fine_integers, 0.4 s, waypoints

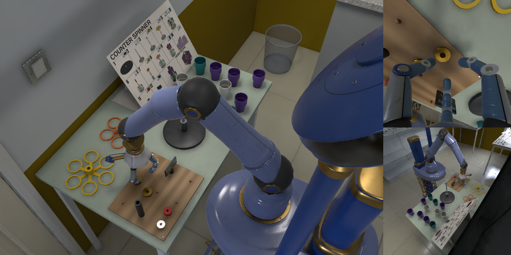R 484 90 48, 1 0 -100, 24 -97 0, 50, tips 0 -33 147, 29 17 147, -28 16 147. Base. Camera -27 550 1156, 33 -51 -79, -86 -51 -2
48399,8985,4841,31167,3723,87,4974,0,-3312,14684,2868,1661,14662,-2812,1599,14669,0,0,0

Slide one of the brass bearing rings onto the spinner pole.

49192,11121,4668,31276,2392,69,4961,0,-3301,14682,2811,1610,14686,-2825,1614,14676,3,14,0
